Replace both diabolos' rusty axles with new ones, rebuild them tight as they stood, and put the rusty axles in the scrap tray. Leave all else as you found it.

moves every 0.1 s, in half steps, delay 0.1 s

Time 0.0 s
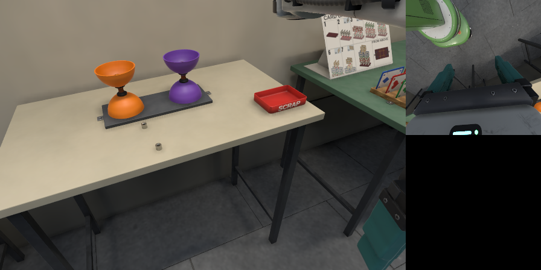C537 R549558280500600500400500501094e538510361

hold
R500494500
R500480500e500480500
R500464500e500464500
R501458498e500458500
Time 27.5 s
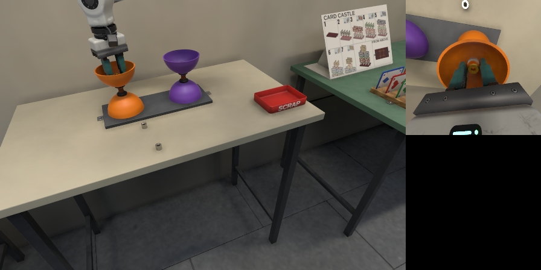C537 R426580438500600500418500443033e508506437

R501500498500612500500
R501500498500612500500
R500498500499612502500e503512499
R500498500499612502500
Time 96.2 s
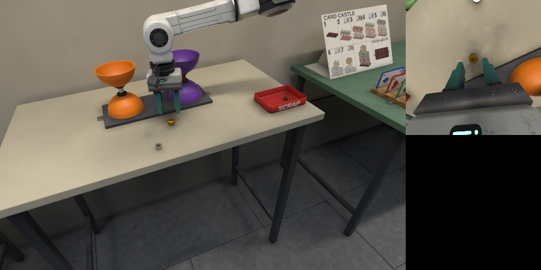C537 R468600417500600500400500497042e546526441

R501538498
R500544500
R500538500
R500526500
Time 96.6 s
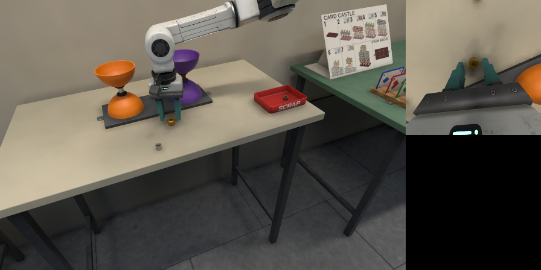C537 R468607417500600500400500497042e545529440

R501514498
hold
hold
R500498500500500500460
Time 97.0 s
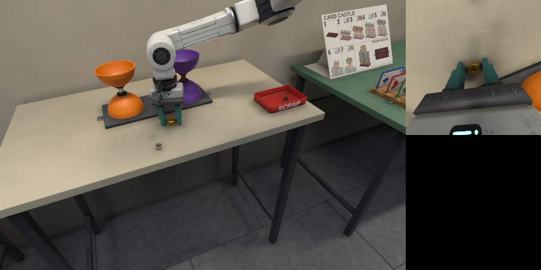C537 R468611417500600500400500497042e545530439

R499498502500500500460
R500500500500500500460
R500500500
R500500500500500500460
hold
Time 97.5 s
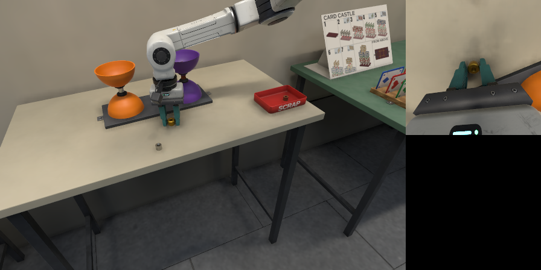C537 R468611417500600500400500497026e545530439

hold
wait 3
R500494500
R500488500
R500468500500496500500
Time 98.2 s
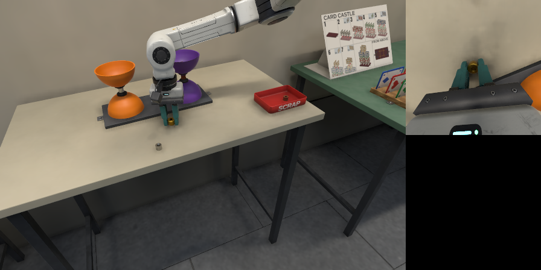C537 R468610417500600500400500497024e545530439

R497444501500490500500e501476512
R494420504500486500500
R489406506500484500500
R478402510500482500500
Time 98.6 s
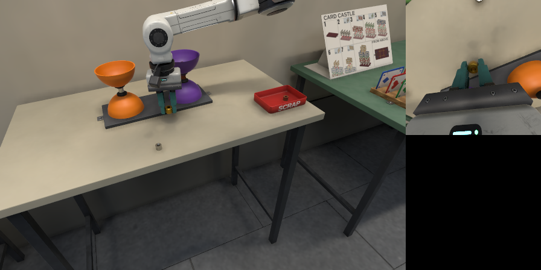C537 R467597418500600500401500489024e545525442

R469404515498480499500
R460408521498480499500e464450512
R449414525500482500500
R438426531500482500500
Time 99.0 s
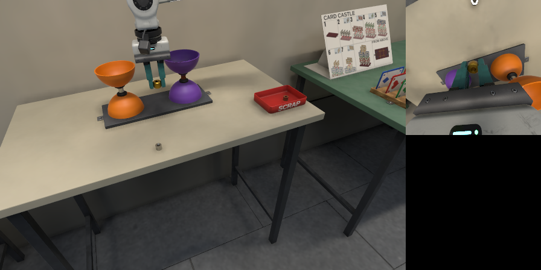C537 R460577421500600499403500475024e540513446

R428438538500480500500
R419456542502480501500
R414470544502482501500
R412486544502482501500
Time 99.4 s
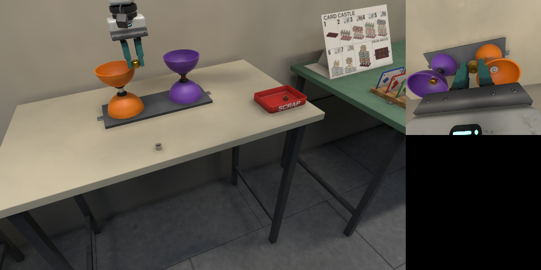C537 R444565430500600500408500462024e527504445

R417502543502482501500
R434516534502486501500
R456526524502490501500
R479536512
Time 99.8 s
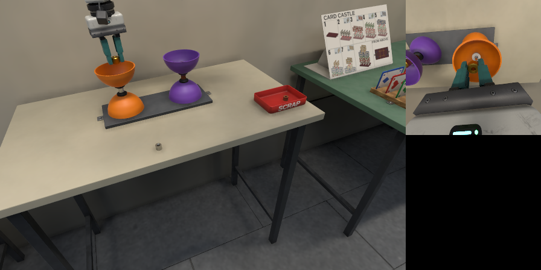C537 R428566437501600499413500451024e511501440

R494542504
R502538501
R500528500
R501514498
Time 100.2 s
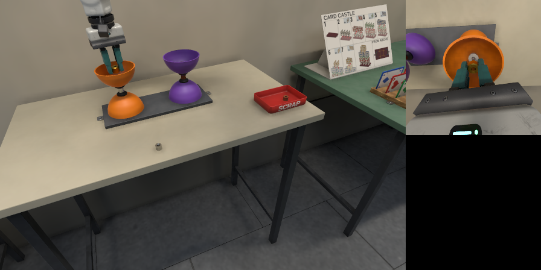C537 R426574439500600500413500450024e508505438

hold
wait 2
R500500500
R500502500
R500504500
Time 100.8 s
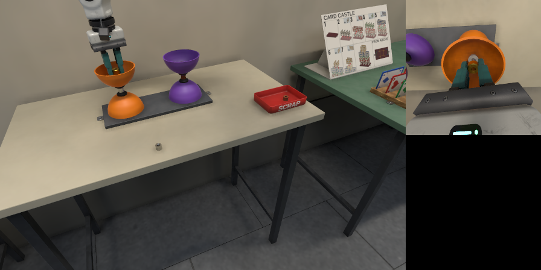C537 R426575438500600500413500450024e508506437

R500504500
R500506500
R500508500
R500508500
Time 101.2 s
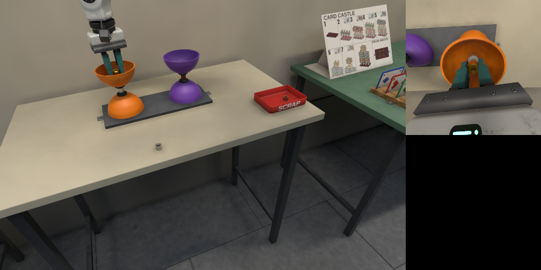C537 R426576438500600500413500450024e508507437

R500508500
R500508500
R500510500
R500508500
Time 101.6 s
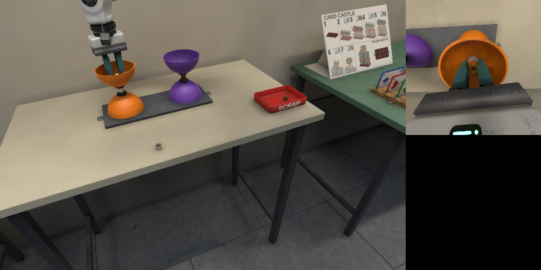C537 R426578438500600500413500450024e508508437

hold
hold
R500504500499544502500
R500504500499586502500e503514499
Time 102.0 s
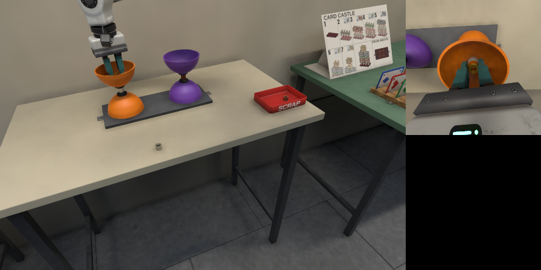C537 R426579438501600500413500450024e508508437

R499504502500604500500
R499504502500608500500
R500504500502608501500
R499504502502608501500
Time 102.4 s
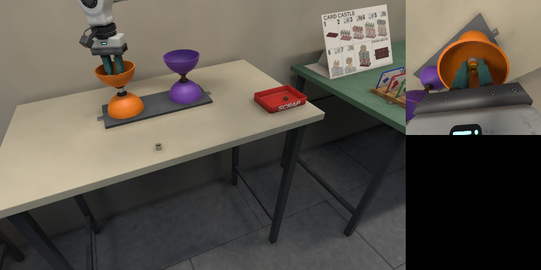C537 R426579438501600500402501517024e508510436

R501504503500608500500
R499504502502608501500e503516497
R499504502502608501500
R499504502500608500500
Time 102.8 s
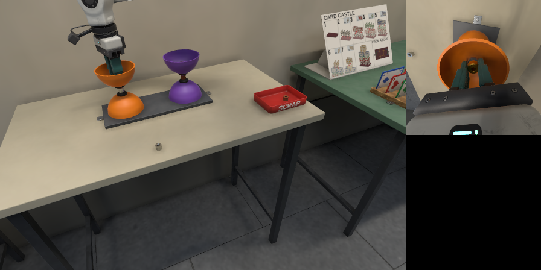C537 R426579438500600500443500582024e508511436

R501504503500606500500
R501504503502606501500
R499504502502608501500
R499504502500608500500
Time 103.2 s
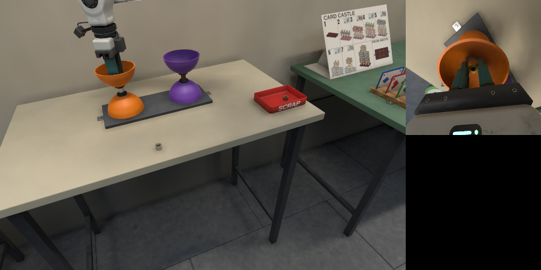C537 R426579438500600500517500599024e509513436

R499504502500608500500e501516494
R499504502500608500500
R499504502500608500500
R500504500500608500500
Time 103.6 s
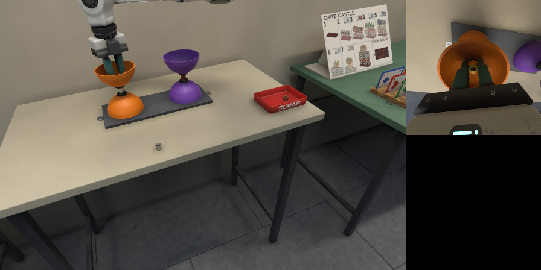C537 R426579438500600500582500557024e509516435

R499504502500608500500
R501504503500608500500
R501504503500608500500
R499504502500608500500e499520493
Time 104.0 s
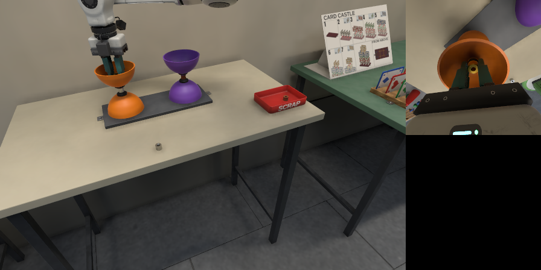C537 R426579438500600500598500482024e509517434

R500504500500608500500
R500504500500608500500
R499504502500608500500
R499504502500600500510
